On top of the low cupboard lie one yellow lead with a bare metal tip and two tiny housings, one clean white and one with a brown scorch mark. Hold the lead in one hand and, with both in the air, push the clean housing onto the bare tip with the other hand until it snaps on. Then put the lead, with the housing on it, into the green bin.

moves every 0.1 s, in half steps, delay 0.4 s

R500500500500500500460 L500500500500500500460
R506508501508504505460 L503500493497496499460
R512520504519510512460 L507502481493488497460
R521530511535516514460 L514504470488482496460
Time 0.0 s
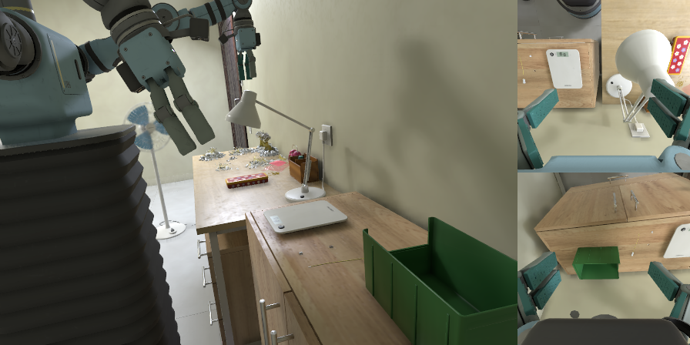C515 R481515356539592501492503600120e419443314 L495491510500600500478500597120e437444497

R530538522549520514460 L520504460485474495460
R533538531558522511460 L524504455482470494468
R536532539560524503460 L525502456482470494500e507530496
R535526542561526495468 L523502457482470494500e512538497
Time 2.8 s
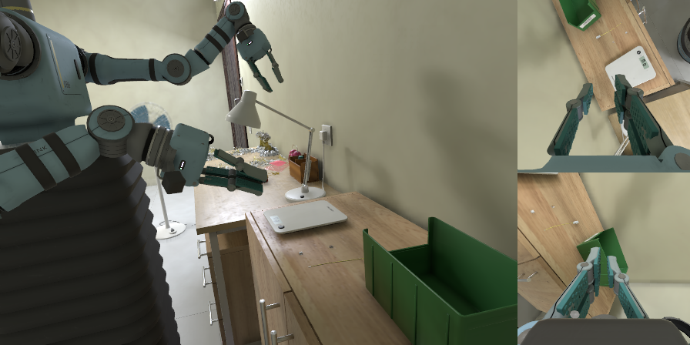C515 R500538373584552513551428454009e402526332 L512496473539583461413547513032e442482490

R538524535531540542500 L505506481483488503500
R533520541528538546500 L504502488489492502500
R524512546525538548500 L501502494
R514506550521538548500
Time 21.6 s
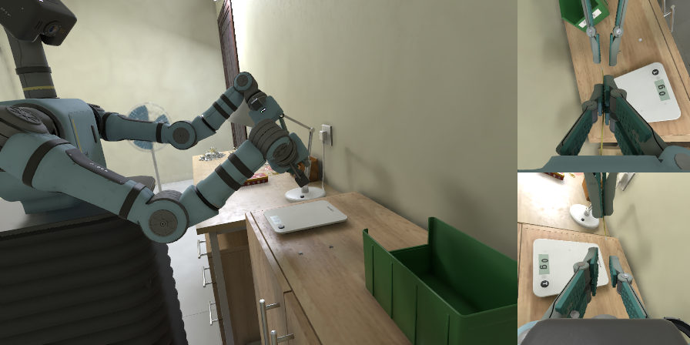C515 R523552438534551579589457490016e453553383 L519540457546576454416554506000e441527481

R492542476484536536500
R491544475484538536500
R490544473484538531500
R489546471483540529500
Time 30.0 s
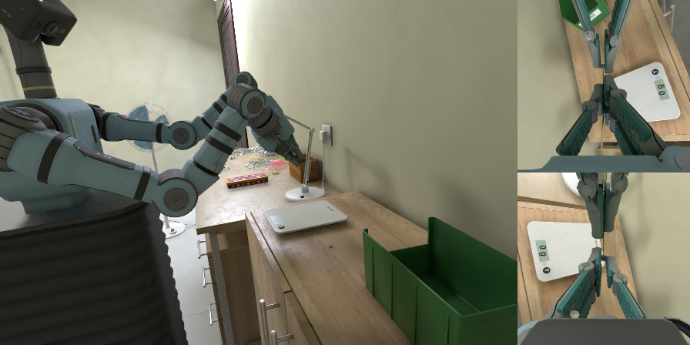C515 R521545443547568557584446496006e452547400 L519539458546576454416554506000e441527481

hold
hold
R500500500
R499500498
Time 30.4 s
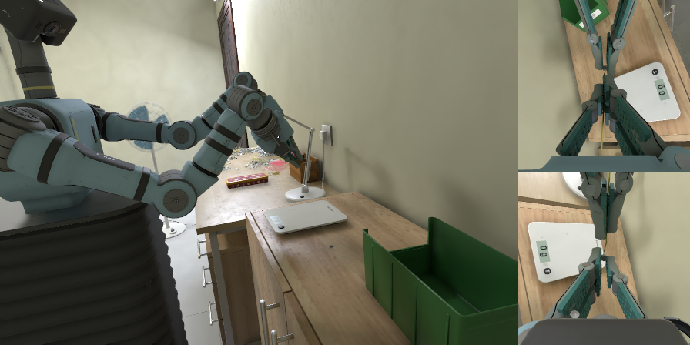C515 R521545443546568557584446496006e452548400 L519539458546576454416554506000e441527481

R499500498
R503500501
R501500502
hold
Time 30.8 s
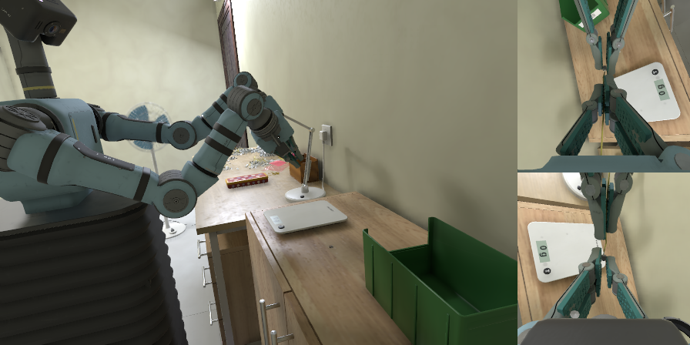C515 R521545443547568557584446496006e452548400 L519540458546576454416554506000e441527481

R498498501
R498498501
hold
hold
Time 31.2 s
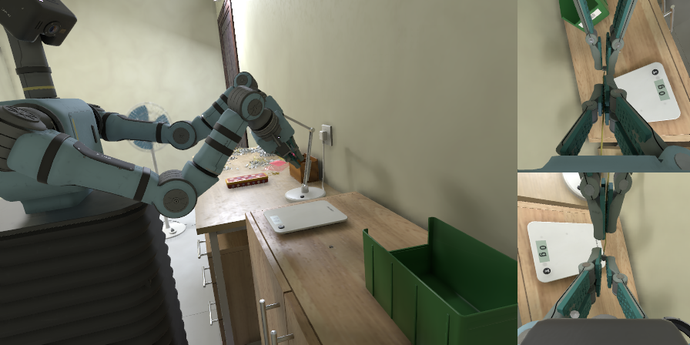C515 R521545443547568557584446496006e452548400 L519540458546576454416554506000e441527481

hold
R499500498
hold
hold
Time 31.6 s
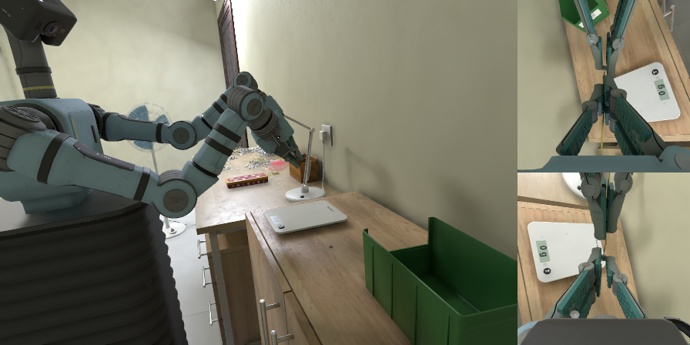C515 R521545443546568557584446496006e452548400 L519539458546576454416554506000e441527481

R503500501
R501500502
hold
R498498501
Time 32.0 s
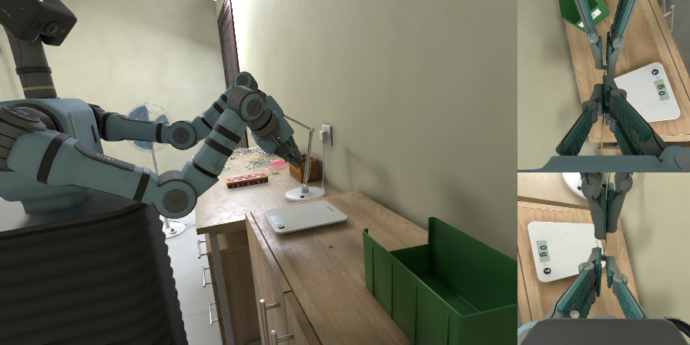C515 R521545443546568557584446496006e452548400 L519540458546576454416554506000e441527481

R498498501
hold
hold
hold
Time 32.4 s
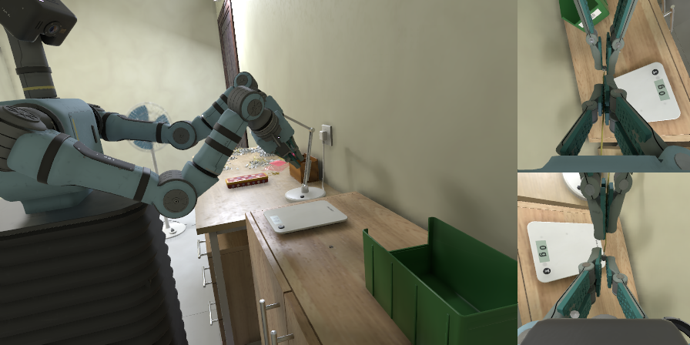C515 R521545443547568557584446496006e452548400 L519540458546576454416554506000e441527481

R499500498
hold
hold
R503500501
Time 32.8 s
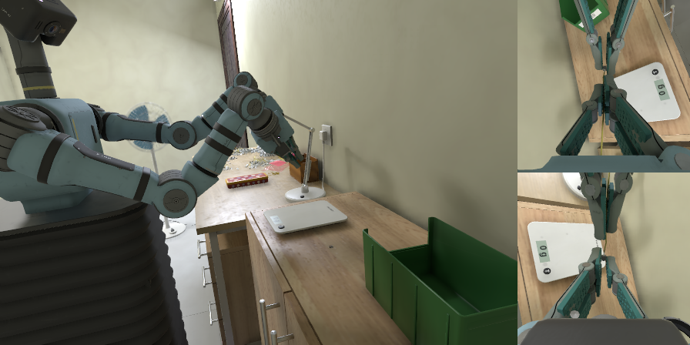C515 R521545443546568557584446496006e452548400 L519539458546576454416554506000e441527481

R501500502
hold
hold
hold
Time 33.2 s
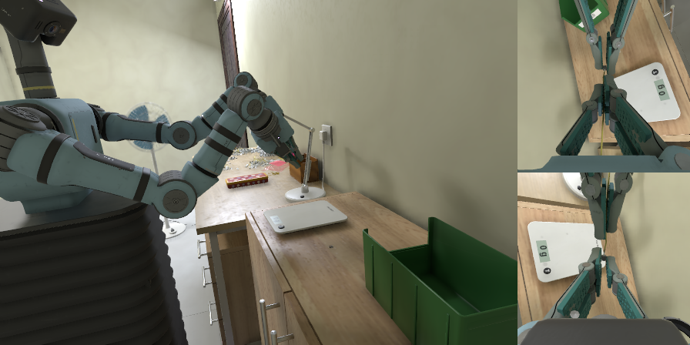C515 R521545443546568557584446496006e452548400 L519540458546576454416554506000e441527481

hold
hold
hold
R500498500
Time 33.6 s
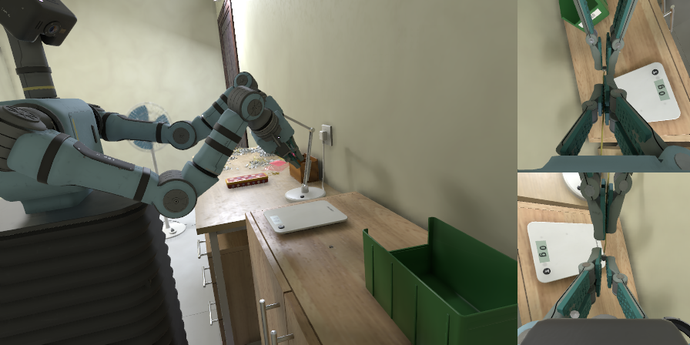C515 R521545443546568557584446496006e452548400 L519540458546576454416554506000e441527481

R500496500
R499494498
R499492498497502499500
R498492501496504500500
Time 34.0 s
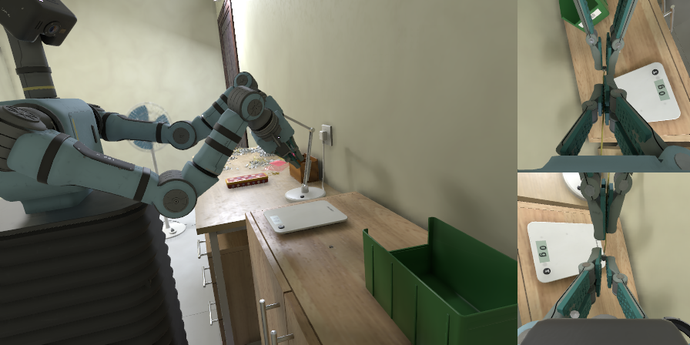C515 R521545443546568557584446496006e452548400 L519540458546576454416554506000e441527481

R498494504494506501500
R496496505493504500500
R496496505494502499500
R498496504
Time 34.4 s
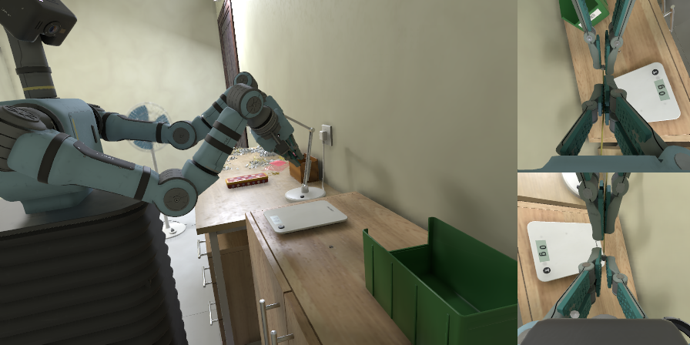C515 R521544443547569555584446496006e452547401 L519540458546576454416554506000e441527481

R499496506
R498498504501500502500
hold
R499498503
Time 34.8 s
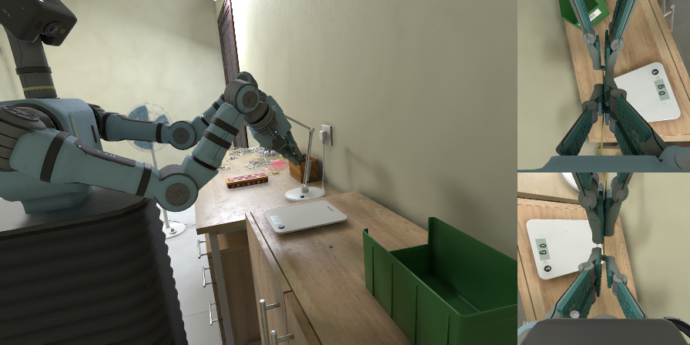C515 R521543444549571551584445496006e452546404 L519539458546576454416554506000e441527481

hold
hold
R498496504
R496494505
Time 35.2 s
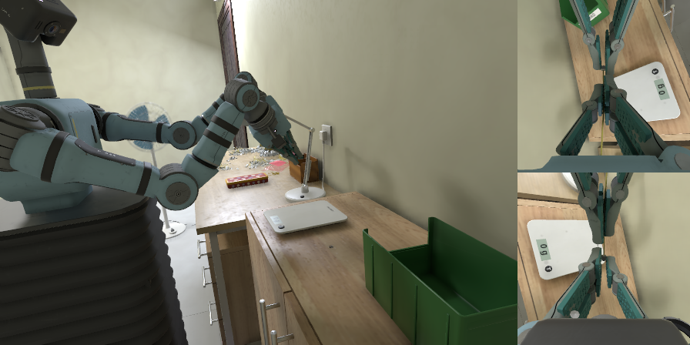C515 R521543444548571551584446496006e452545404 L519539458546576455416554506000e441527481

R497494507
R498494508
R497494507502498499500
hold
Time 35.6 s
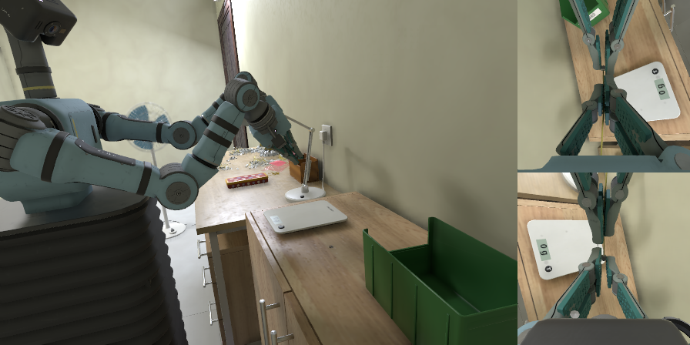C515 R520543444548572550584446496006e452545404 L519539458546576455416554506000e441527481

R497496507
hold
hold
R497494507
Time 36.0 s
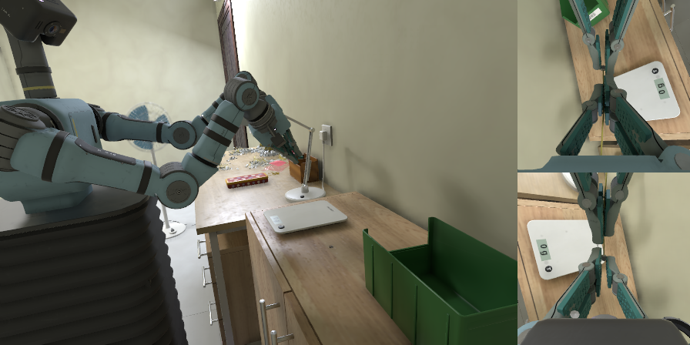C515 R520543445549572550584446496006e452545405 L519539458546576455416554506000e441527481

R496494509
R496492512
hold
hold
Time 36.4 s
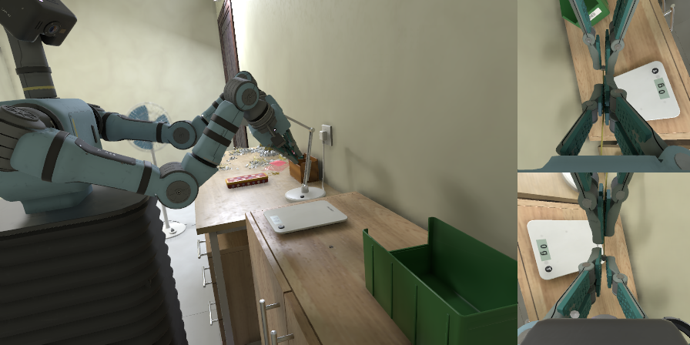C515 R520543445549572550584446496006e452545405 L519539459546576455416554506000e441527481

hold
hold
hold
hold
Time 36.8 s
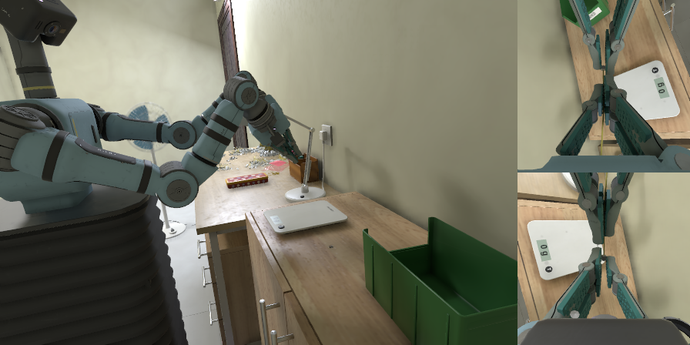C515 R520543445549572549584446496006e452544406 L519539459546576455416554506000e441527481

R497492511
R497492514
R497490514
R496490512
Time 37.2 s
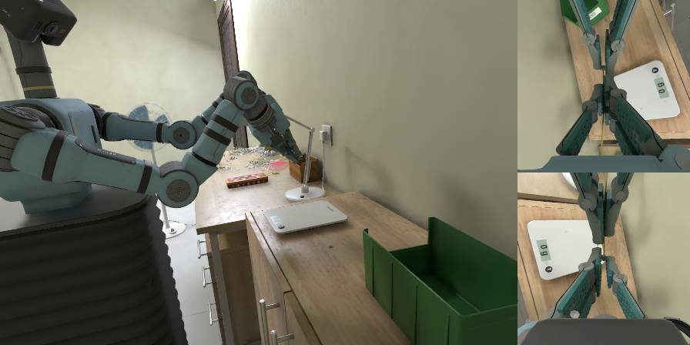C515 R520543445549572550584446496006e452544406 L519539459546576455416554506000e441527481

R496492512
hold
hold
hold
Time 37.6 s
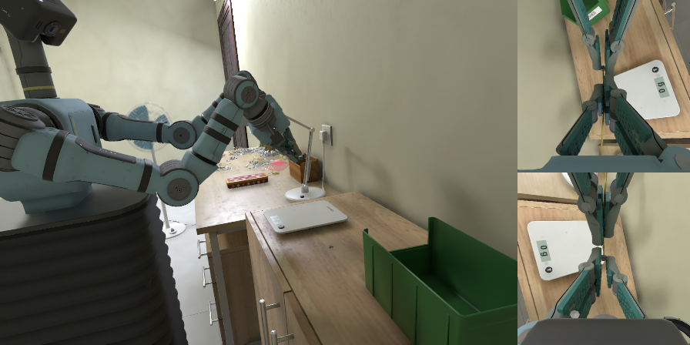C515 R520542446549572549584446496006e452544406 L519539459546576455416554505000e441527482

hold
R498498504
R499502498
R500504496
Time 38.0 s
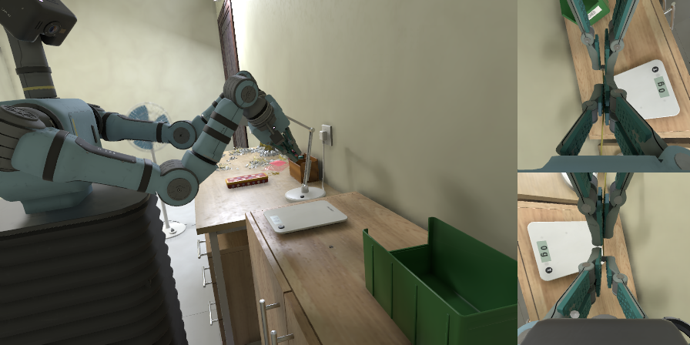C515 R520542446549572549584446496006e452544406 L519539459546577456416554505000e441527482

R501504494
R500502493
R500502493
R501502494
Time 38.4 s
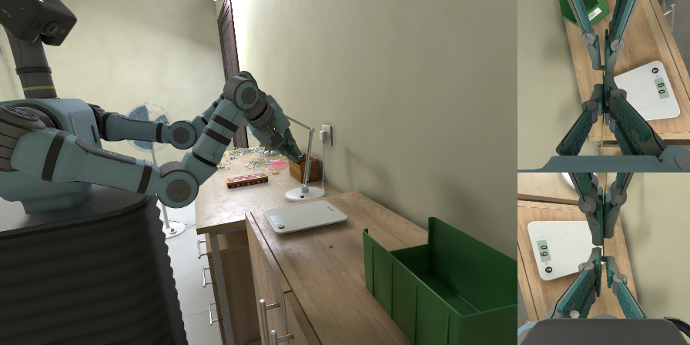C515 R520542445548571551584446496006e452545405 L519539458546576455416554506000e441527481

R501502497
hold
hold
hold
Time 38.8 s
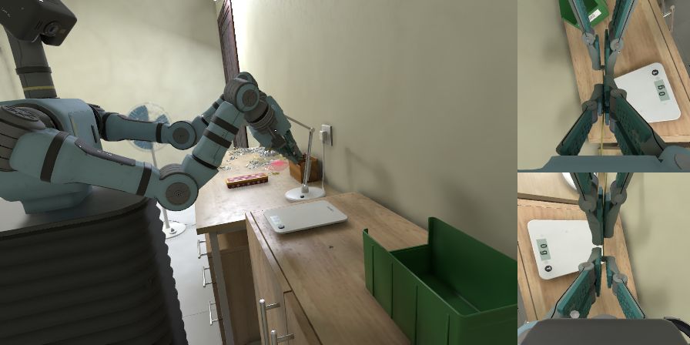C515 R520543444548571552584446496006e452545403 L519540457546576454416554506000e441527481

L499498503500500500524
hold
hold
hold
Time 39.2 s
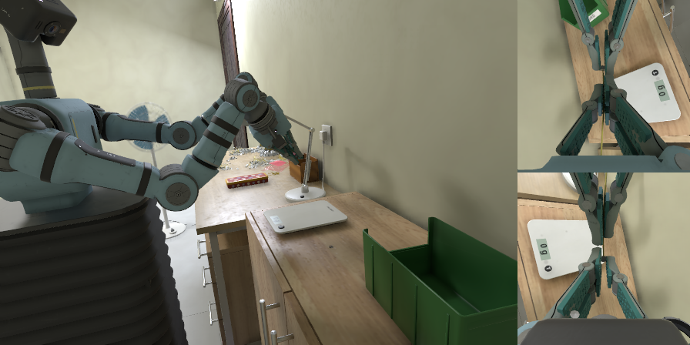C515 R520543444548571552584446496006e452545403 L519540457546576454416554506000e441527481

hold
hold
L497496502
L489488505
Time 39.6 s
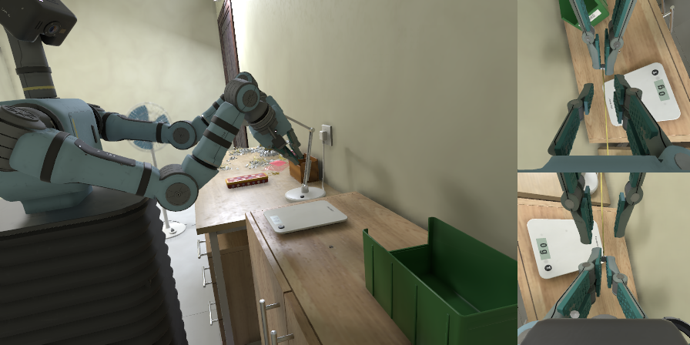C515 R521543444548571551584446496006e452545403 L519540458546576454416554506030e441527481

R500504486 L480480510
R505510462 L473474514
R511516439501504502500 L471472513
R519520425505510504500 L471470513
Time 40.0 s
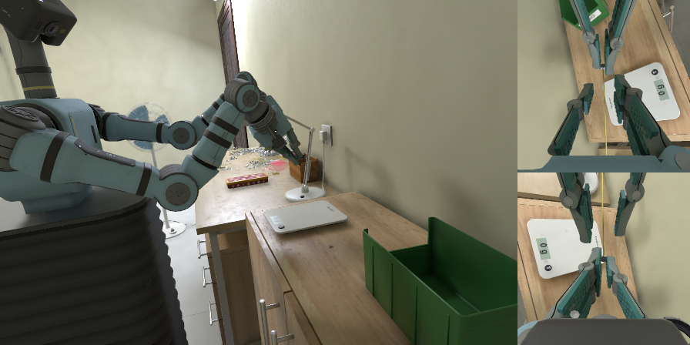C515 R521543444548571551584446496006e452545403 L518538458546576454416554506030e441528481

R525516435509520511500 L474474511501500502500
R532508457516534518500 L480480510
R536502475520544521500 L488488507
R535500481522548520500
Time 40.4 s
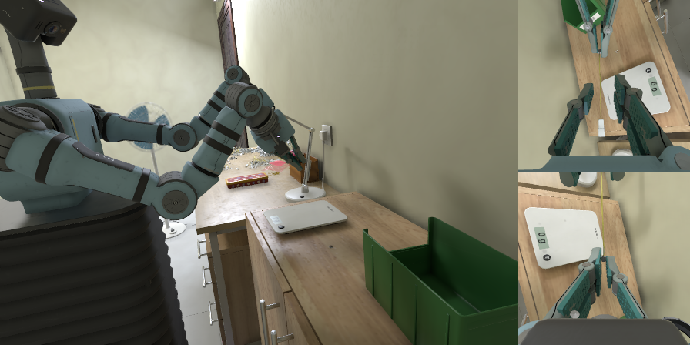C515 R524547430549571551585448490006e454549393 L511531462547576454416555505030e441529483

R534500479522546520500
R535500476522546520500
R534500474522546517500
R532500476524548516500
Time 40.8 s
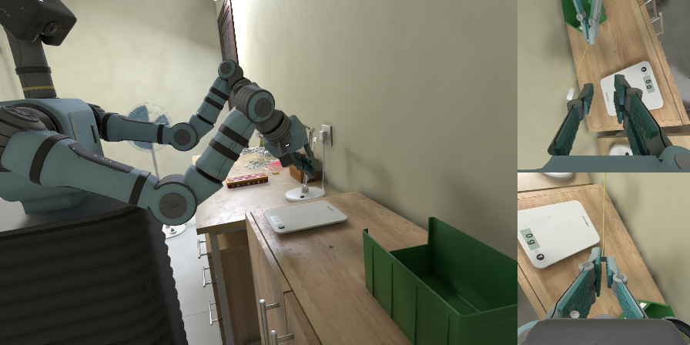C515 R530548424552572546584464461006e456546388 L509529463546576455416554505030e441529484

R532500476524548516500
R531500474524546516500
R530500472524546516500
R531500471526548515500
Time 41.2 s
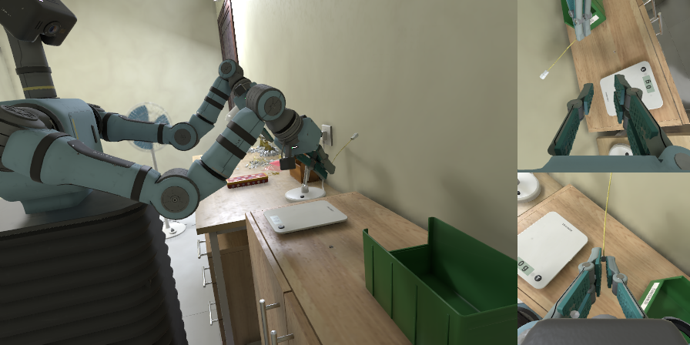C515 R538548419557572540569485429006e458543387 L509529463546576455416554506030e441529484

R529500470525548513500
R528500469526548512500
R528500469525546510500
R527500467528548511500
